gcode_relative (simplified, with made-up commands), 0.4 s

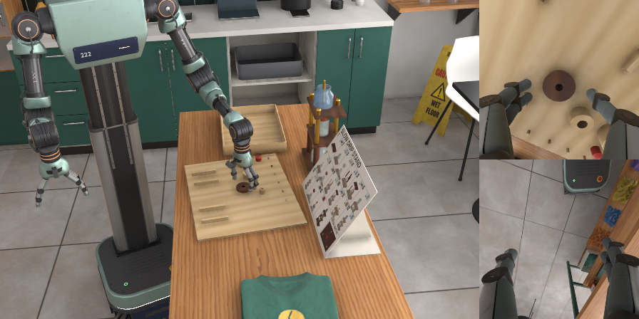R 458 -274 236, 0 0 -100, 0 100 0, 126, tips 0 -75 146, 12 74 147, -12 74 147. L 417 383 49, 0 0 -100, -95 -32 0, 85, tips 0 51 146, 12 -50 146, -12 -50 147. Base. Camera 1920 -254 1230, -77 32 -55, 41 91 -4

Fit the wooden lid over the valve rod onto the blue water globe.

T2 G91 G1 X-0.7 Y0.7 Z-19.5 A0.0 B0.1 C0.5 S57.8
T2 M100 (thumb) 0.0 -13.1 0.2
T2 M100 (index) 0.0 18.1 0.1
T2 M100 (middle) 0.0 18.0 0.0
